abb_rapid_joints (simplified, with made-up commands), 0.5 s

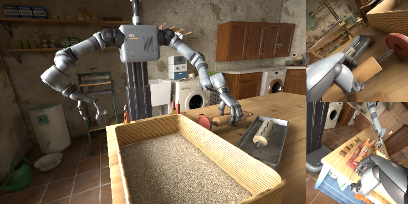R joints 12 67 -22 92 104 -75 -85, 465 -373 934, 1 0 -100, -1 100 0, 33, tips 17 22 123, 26 72 124, 6 72 125, -15 72 121. L joints 28 46 -52 77 29 -37 51, 643 279 852, 0 -8 -100, -100 -3 1, 40, tips 16 -19 123, 26 -75 125, 6 -76 124, -15 -76 121. Torso joints 797. Base. Camera 1149 -296 1163, -91 31 -28, 34 94 -6
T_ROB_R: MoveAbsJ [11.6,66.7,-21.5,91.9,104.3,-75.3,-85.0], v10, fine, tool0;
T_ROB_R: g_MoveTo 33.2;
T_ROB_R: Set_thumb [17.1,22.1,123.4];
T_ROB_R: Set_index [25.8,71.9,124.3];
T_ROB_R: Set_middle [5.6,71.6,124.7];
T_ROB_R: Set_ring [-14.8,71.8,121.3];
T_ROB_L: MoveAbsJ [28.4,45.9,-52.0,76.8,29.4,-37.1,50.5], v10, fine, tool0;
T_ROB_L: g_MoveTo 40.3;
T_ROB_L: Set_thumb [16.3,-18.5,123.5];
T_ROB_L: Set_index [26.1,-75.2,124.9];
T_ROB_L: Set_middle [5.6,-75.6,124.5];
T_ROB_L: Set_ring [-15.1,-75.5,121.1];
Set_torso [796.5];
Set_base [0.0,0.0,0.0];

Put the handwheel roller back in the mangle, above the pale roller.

T_ROB_R: MoveAbsJ [11.4,66.7,-21.6,91.8,104.2,-75.1,-85.3], v10, fine, tool0;
T_ROB_R: g_MoveTo 33.5;
T_ROB_R: Set_thumb [17.1,21.9,123.4];
T_ROB_R: Set_index [25.4,72.1,124.3];
T_ROB_R: Set_middle [5.6,72.0,124.6];
T_ROB_R: Set_ring [-14.9,72.3,120.5];
T_ROB_L: MoveAbsJ [30.8,57.3,-48.1,95.9,36.3,-49.8,52.6], v300, fine, tool0;
T_ROB_L: g_MoveTo 25.7;
T_ROB_L: Set_thumb [22.5,-67.2,102.2];
T_ROB_L: Set_index [24.1,-45.5,115.7];
T_ROB_L: Set_middle [5.6,-60.1,120.1];
T_ROB_L: Set_ring [-15.0,-67.5,119.6];
Set_torso [798.7];
